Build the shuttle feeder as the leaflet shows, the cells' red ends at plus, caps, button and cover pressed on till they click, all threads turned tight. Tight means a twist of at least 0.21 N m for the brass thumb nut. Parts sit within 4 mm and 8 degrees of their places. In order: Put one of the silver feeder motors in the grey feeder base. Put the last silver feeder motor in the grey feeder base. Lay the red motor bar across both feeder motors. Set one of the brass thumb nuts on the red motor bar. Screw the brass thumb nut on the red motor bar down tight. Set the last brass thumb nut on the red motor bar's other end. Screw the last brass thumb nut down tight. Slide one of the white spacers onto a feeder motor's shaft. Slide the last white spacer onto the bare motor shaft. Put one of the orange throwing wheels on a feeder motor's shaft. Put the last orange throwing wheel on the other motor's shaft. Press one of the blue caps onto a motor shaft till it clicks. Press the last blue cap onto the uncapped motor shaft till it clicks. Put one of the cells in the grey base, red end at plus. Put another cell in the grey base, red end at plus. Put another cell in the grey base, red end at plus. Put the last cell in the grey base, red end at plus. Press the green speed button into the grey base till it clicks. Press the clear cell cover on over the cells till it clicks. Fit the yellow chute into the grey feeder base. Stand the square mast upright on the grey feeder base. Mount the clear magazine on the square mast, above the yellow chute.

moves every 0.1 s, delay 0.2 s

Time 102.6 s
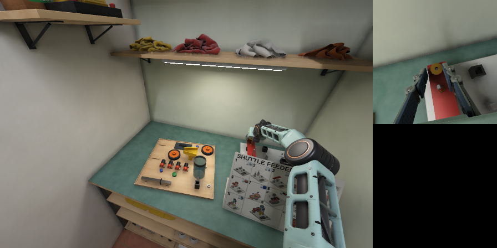C534 R616661439521576561595499469038e586576317

R513501503
R509501513
R506500518
R507501517
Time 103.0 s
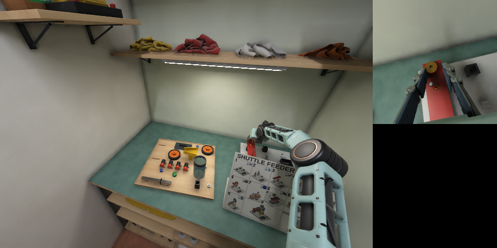C534 R619661438520577561595500469038e589574315

R506501509
hold
hold
hold
